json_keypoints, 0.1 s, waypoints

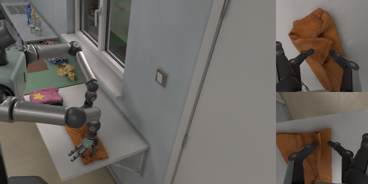R 481 -81 796, -13 -5 -99, -93 -35 14, 29, tips 0 -24 145, 23 102 129, 0 23 147, -23 103 129. L 447 202 813, -20 2 -98, 97 -11 -20, 44, tips 0 32 145, 23 -103 129, 0 -30 146, -23 -103 129. Base. Camera 467 -1229 2049, 19 81 -55, 98 -14 12
{"right": {"points": [496.5, -74.9, 914.9, 503.4, -72.1, 792.7, 457.8, -89.3, 799.6], "thumb": [0.0, -24.2, 144.8], "index": [23.0, 102.3, 129.1], "middle": [0.0, 22.8, 146.6], "ring": [-23.0, 102.7, 128.7]}, "left": {"points": [471.3, 199.7, 930.1, 478.2, 198.2, 806.0, 415.5, 205.5, 819.2], "thumb": [0.0, 31.9, 144.7], "index": [23.0, -102.5, 129.2], "middle": [0.0, -30.2, 146.2], "ring": [-23.0, -102.5, 129.1]}, "base": [0.0, 0.0, 0.000]}

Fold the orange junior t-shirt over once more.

{"right": {"points": [498.5, -74.3, 914.6, 505.3, -71.7, 792.3, 460.0, -88.7, 799.3], "thumb": [0.0, -24.3, 145.1], "index": [23.0, 102.3, 129.0], "middle": [0.0, 21.8, 146.7], "ring": [-23.0, 102.5, 129.5]}, "left": {"points": [472.1, 199.4, 932.5, 478.2, 198.5, 808.4, 415.6, 205.4, 822.0], "thumb": [0.0, 30.9, 144.8], "index": [23.0, -102.3, 129.0], "middle": [0.0, -29.6, 146.2], "ring": [-23.0, -103.1, 128.5]}, "base": [0.0, -0.1, -0.001]}
